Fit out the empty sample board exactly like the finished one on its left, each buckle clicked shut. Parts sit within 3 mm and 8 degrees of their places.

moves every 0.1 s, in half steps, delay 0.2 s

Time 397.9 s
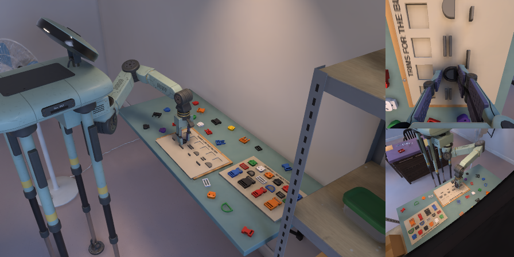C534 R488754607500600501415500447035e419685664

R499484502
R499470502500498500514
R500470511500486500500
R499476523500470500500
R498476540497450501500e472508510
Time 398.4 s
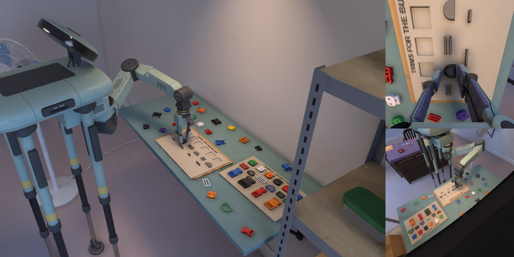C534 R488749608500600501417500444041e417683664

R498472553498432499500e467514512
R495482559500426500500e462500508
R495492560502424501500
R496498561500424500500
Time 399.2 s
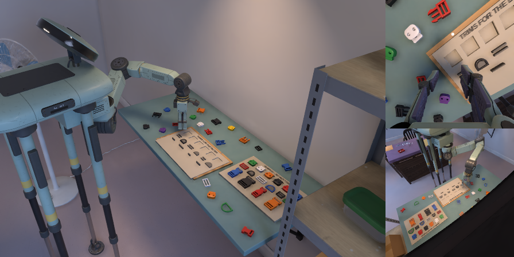C534 R486744631500600499506499400049e403684667

R497498559502424501500
R497500559500424500500e478498500
R496500561501424498500e482520508
R495500560500424500500e482514506
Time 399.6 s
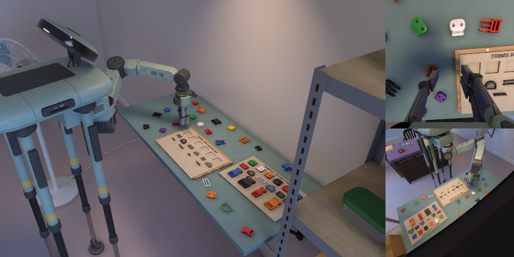C534 R485744644500600499559500419049e398682667

R496500557500426500500e486496498
R498500558502424501500e486490497
R496500561502424501500e489486495
R496500561502424501500e492496499
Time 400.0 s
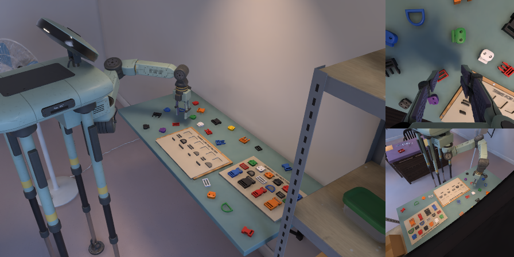C534 R484744657500600499593500464049e394683667

R495500559502424501500e493518506
R495506559501426498500e493516506
R497510559501426498500e496502500
R497514559502424501500e500500500
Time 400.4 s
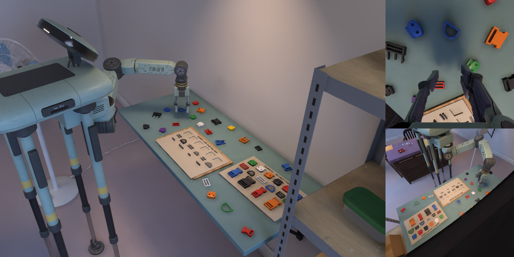C534 R483744670500600500598500520049e393684668

R497518559502424501500e504500500
R496520561500424500500
R495518559500428500500
R496514546502442501500
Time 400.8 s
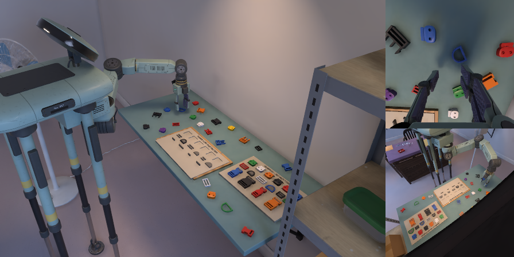C534 R483748683500600500572500570049e394684668

R499510530503460499500
R498504514503478499500
hold
R500500500500500500500
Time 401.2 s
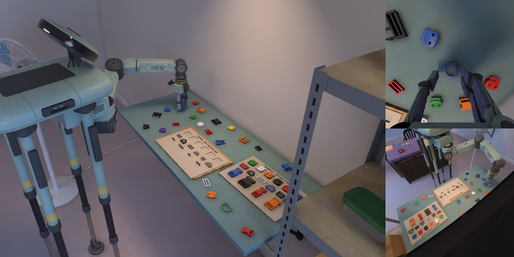C534 R482750690500600501546500589049e395684668

hold
R500502500
R503514499
R503528499498502499500
R503528499
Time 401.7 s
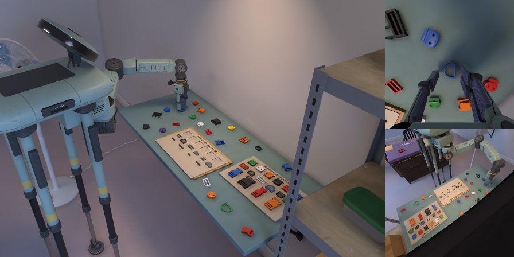C534 R482750690500600501545500589049e395685668

R500520500500500500460
R500510500500500500460
R500504500500500500460
R500502500500500500460
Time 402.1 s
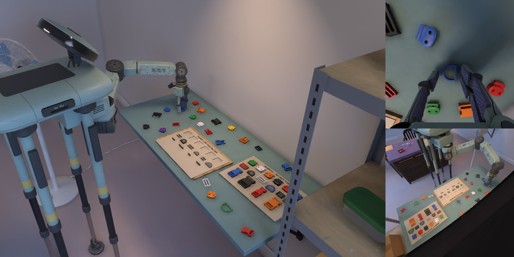C534 R482756690500600500546500589046e395687669

R500500500500500500465
hold
hold
hold
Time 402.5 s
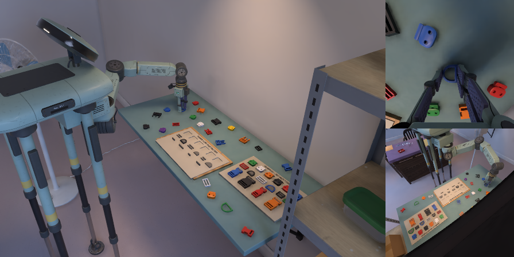C534 R482756690500600500546500589032e395687669

hold
R498484499
R499470497500502500500
R502466486500514500500
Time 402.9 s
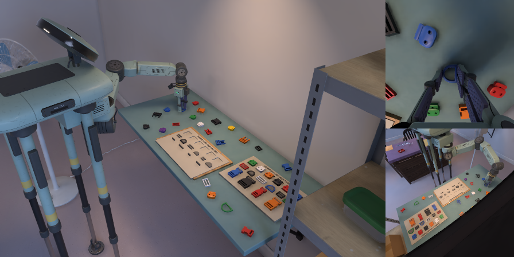C534 R482755690500600500546500589032e395687668

R506472470500530500500
R513466447500550500500
R516458431499566502500
R515470422499574502500
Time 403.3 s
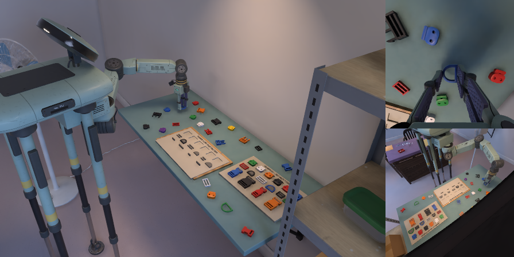C534 R484748684500600500564500577032e395683667

R515490422500576500500
R516500424500574500500
R517500423497576501500
R515500422497576501500e522516505
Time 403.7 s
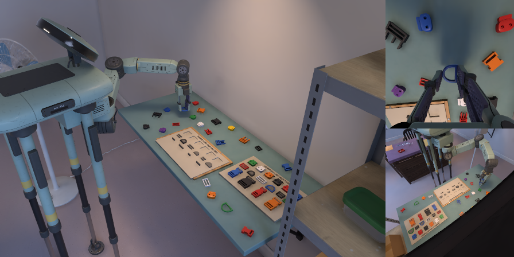C534 R487744667500600501595500530032e397682667

R514500424500574500500e524520505
R515502422500576500500e527514503
R517502423500576500500e532510500
R517500423498574499500
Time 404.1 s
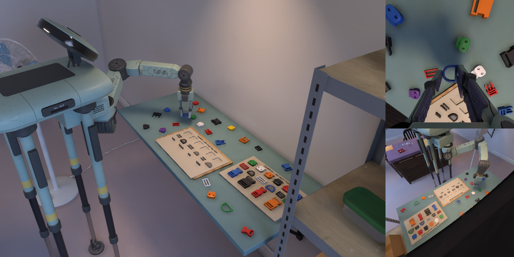C534 R490744650500600501596501474032e402685668

R516500420498576499500
R515500422499574502500
R517500423499576502500
R516500424500574500500
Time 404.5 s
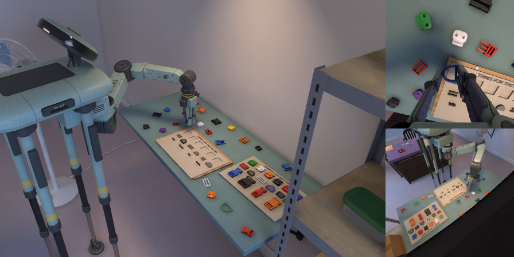C534 R494744633500600500567501426032e411687667

R515500422498576499500
R515500422498574499500
R518500421500576500500
R517500423500576500500
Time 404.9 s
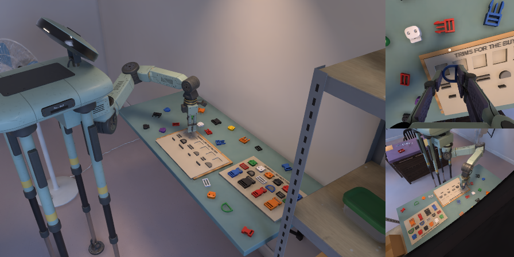C534 R497744616500600500517500401032e421689665

R515500422500576500500e561518478
R515508422498576499500
R516516424498574499500
R516522424500574500500
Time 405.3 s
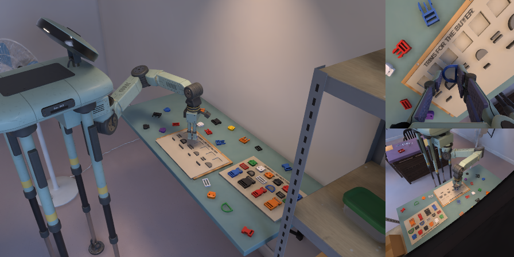C534 R501745599500600501461500408032e435693660

R514524424500572500500
R512518440498556499500
R508512460498538499500
R504506480498520499500
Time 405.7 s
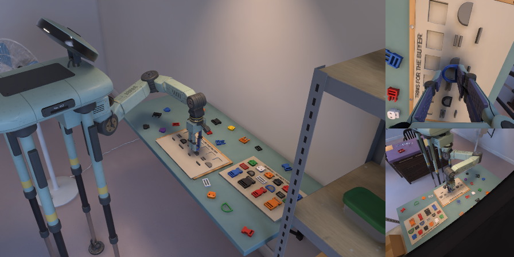C534 R504749584500600501421500439032e447696653

hold
R500500500
hold
hold
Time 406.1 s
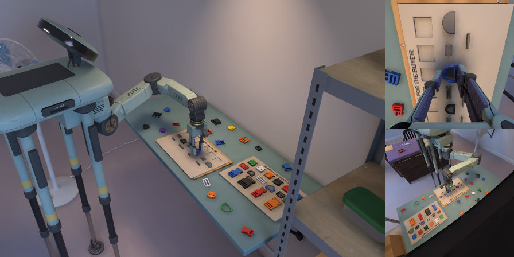C534 R504750581500600500416500446032e448697652

R499506502502500501500
R499512502
R499514502
R499512502
R500510500
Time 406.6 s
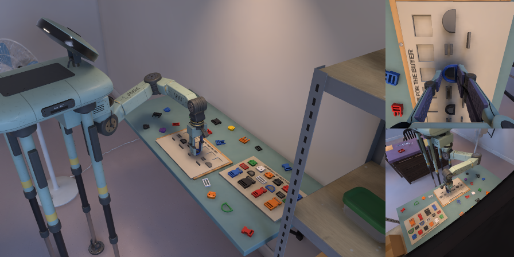C534 R504751581500600501416500446032e449698652

R500508500
R500506500
hold
hold
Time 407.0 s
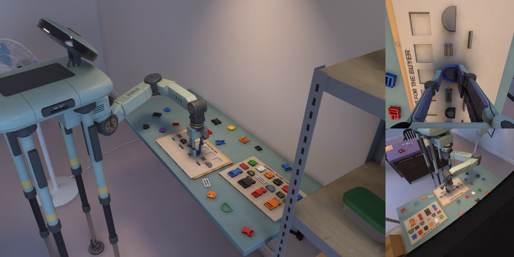C534 R504754582500600500416500446032e449699652

R500500500500500500510
R500500500500500500506
hold
hold
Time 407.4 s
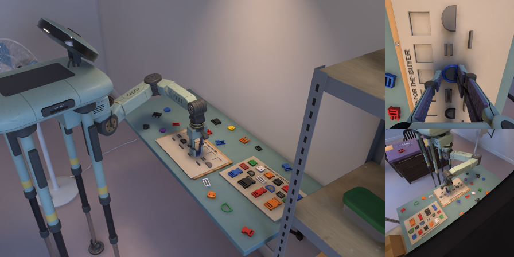C534 R504754582500600500416500446037e448699653

hold
hold
R500486500
R500470504502500501514
R500462522500496500500
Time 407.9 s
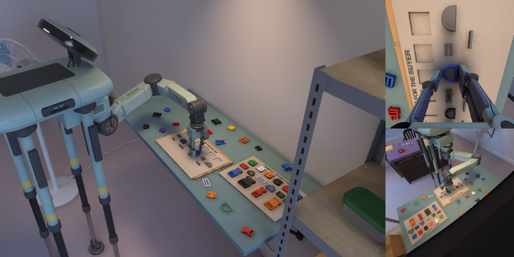C534 R504753582500600500416500446038e448698652

R499464545500492500500
R496474578500486500500
R496482604500482500500
R495490617500480500500e431508541
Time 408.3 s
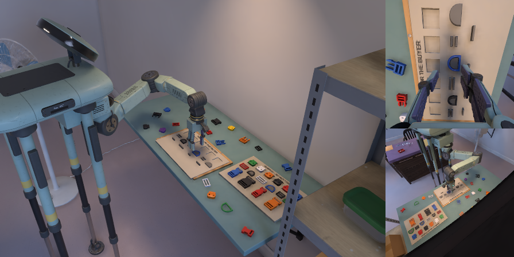C534 R504745591500600501419501441052e442695656

R496496615500480500500e436510534
R496500615500478500500e438512531
R496502615502478501500
R495502617502480501500
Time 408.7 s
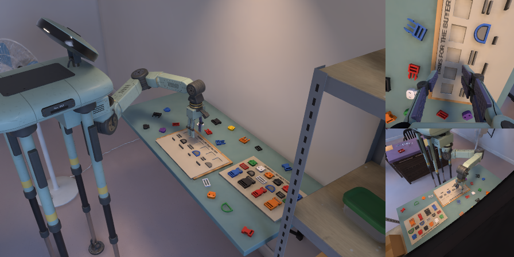C534 R503744616500600500429500429052e427697664

R494500619502480501500
R495500617500480500500
R496506615500480500500
R494518614502480501500
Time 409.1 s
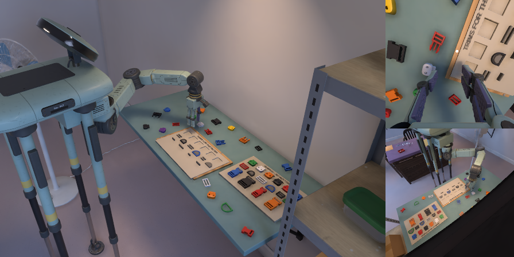C534 R502744642500600500441500419052e417698668

R495530612502480501500
R496528589503484499500
R498520558503490499500
R499510530503494499500
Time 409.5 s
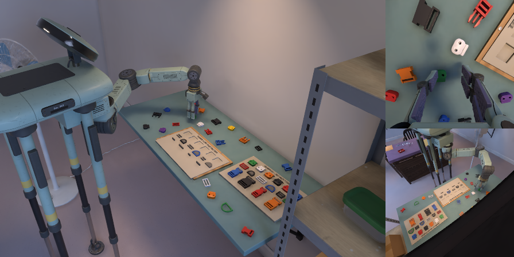C534 R500749665499600500453499412052e412701670

hold
hold
hold
hold
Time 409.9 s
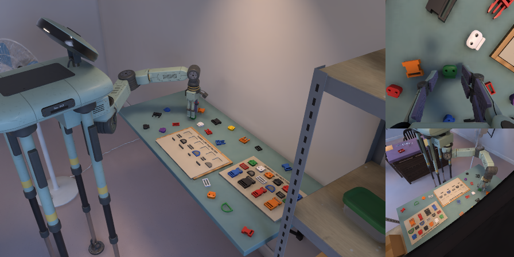C534 R500750669500600500455500411052e411701670

hold
R503500499
hold
hold
hold
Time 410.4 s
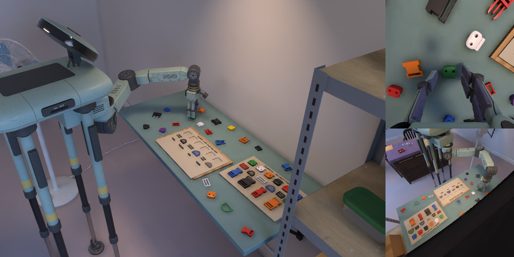C534 R501750668500600501455500411052e411701670

R500510500498500499500
R499520502
R497522501
R498516499500500500460
R500510500500500500460
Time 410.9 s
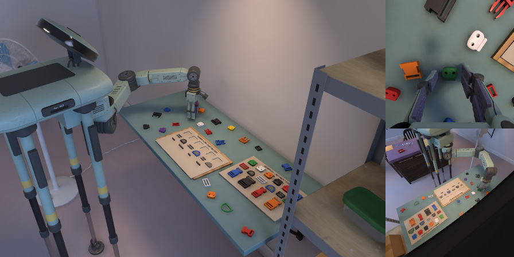C534 R500753669500600500455500411052e411703670

R500504500500500500460
R500502500500500500460
R500500500500500500462
hold
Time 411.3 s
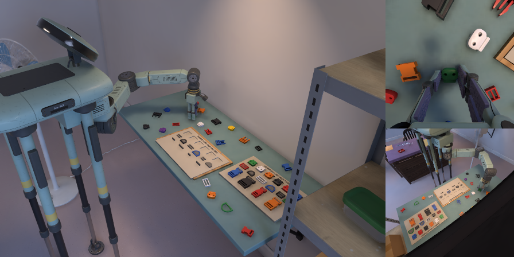C534 R500755669500600500455500411035e410704670

hold
hold
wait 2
R500486500
R501470498500502500500
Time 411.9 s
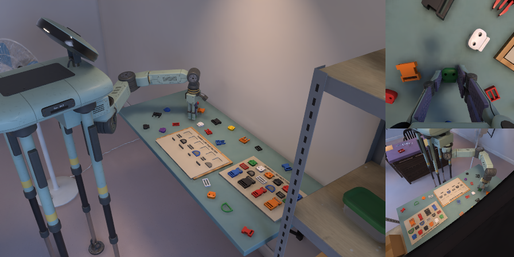C534 R500755669500600500455500411035e411704670

R499468491500512500500
R495474481500526500500
R493474465500546500500
R491472453499564502500
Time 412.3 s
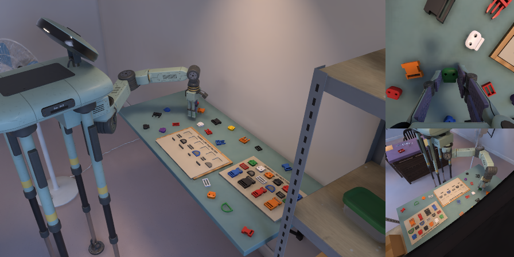C534 R500749667500600500449500414035e410701670

R490478451499570502500e499482497
R491486449500572500500e497476497
R489494448500570500500e496486498
R489498448497570501500
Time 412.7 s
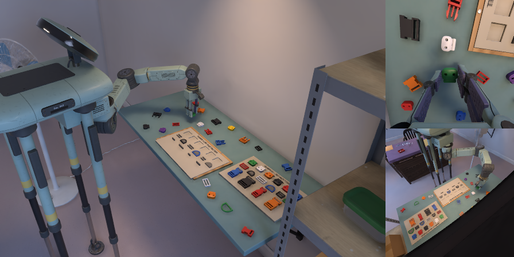C534 R498744657500600500416500446035e410697669

R489500448497572501500
R491502449499572502500
R490502451500570500500
R491502449500570500500e505492498
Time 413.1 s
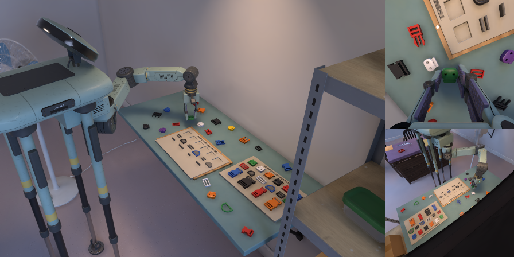C534 R496744646500600500400500496035e410698669

R490508451500570500500e502480496
R489514448499572502500e508492497
R489516448497570501500
R490516451498566499500
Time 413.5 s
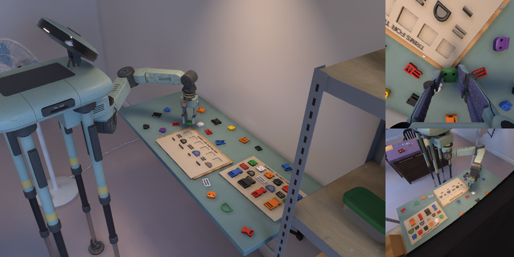C534 R494745635500600501412499548035e411696669

R493512460500554500500
R495508474500538500500
R497504486499520502500
hold
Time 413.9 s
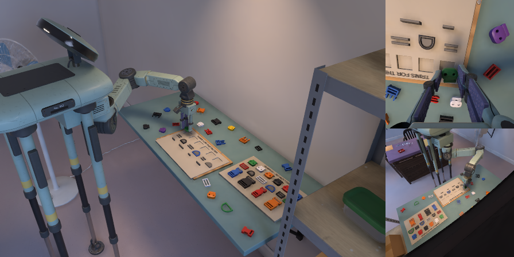C534 R492748626500600501441499581035e414699669

hold
hold
hold
R500512500501500498500
R500522500
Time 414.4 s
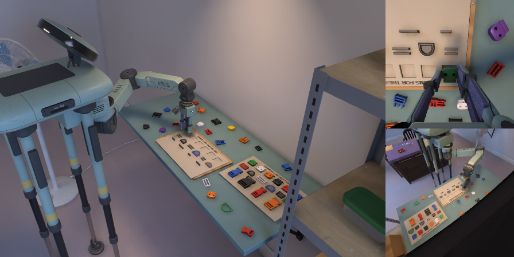C534 R492748625499600500446499584035e414699669

R499520502
R499514502
R500510500
R500508500
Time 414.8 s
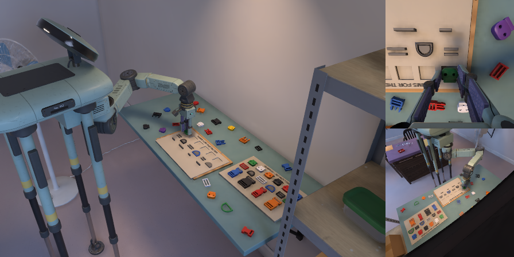C534 R492752625500600501446500584035e414701669

R500508500
hold
hold
R500502500500500500510
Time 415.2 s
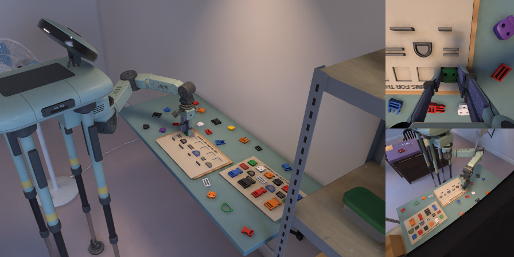C534 R492753625500600500446500584035e414702669

R500502500500500500506
hold
hold
hold
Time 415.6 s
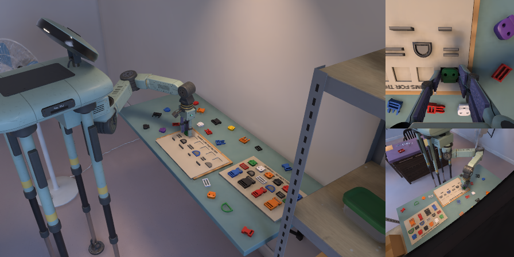C534 R492754625500600500446500584041e414702669

hold
R500484500
R503470503500500500511
R512464513
R525470530
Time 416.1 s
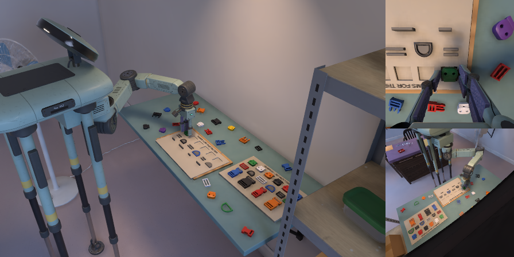C534 R492750625500600500446500584041e414700669

R541478552
R555488570500498500500
R560508579
R559524576
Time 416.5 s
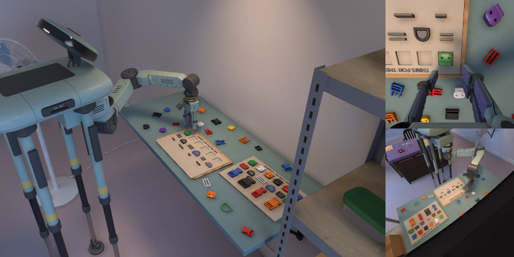C534 R500745635500600500446500584052e417698668

R547526560
R533518542501498498500
R516508519
hold
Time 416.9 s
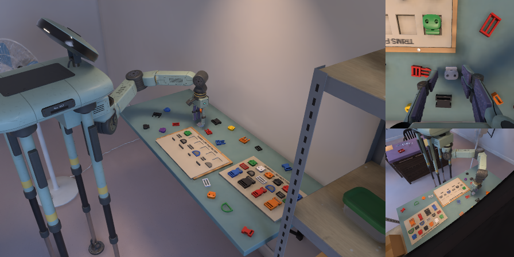C534 R510750648500600499445500583052e423701667

hold
hold
R500514500
R500524500
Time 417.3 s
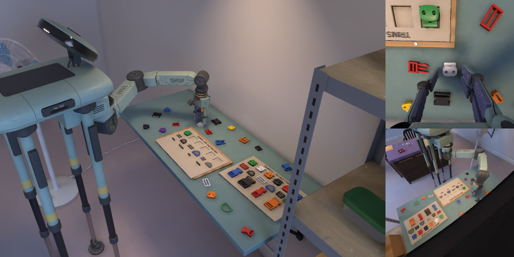C534 R511750649500600500445500583052e423701667

R500522500
R500516500500500500460
R500510500500500500460
R500506500500500500460
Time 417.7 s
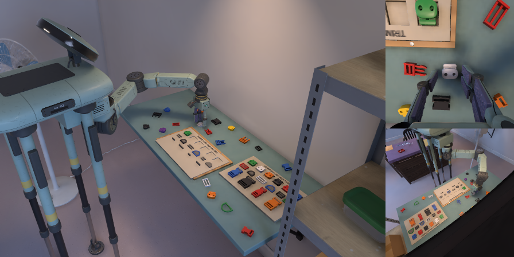C534 R511754649500600500445500583052e423703667

R500502500500500500460
R500500500500500500461
hold
hold
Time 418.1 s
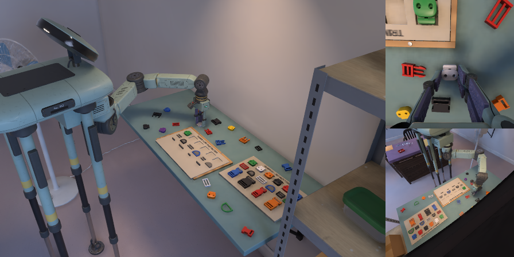C534 R511755649500600500445500583035e423703667

hold
hold
R500484500
R498470499500498500500
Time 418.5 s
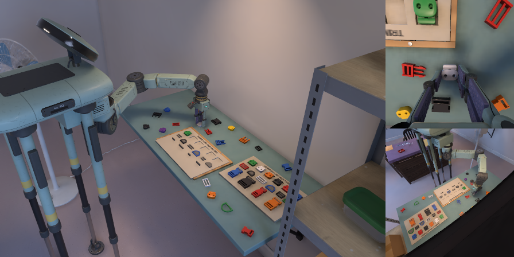C534 R511755649500600500445500583035e423703667

R498470495500486500500
R496478488500470500500
R493482480500450500500
R490484472500434500500
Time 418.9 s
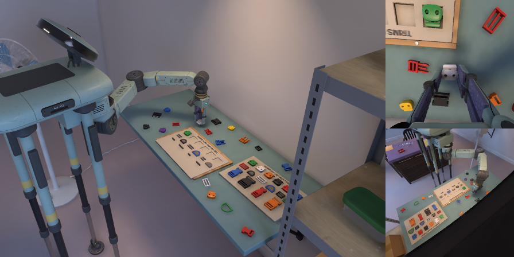C534 R510749648500600500436500577035e422700667

R489484469499426502500
R491482470499424502500
R491482470500422500500
R491486470500424500500
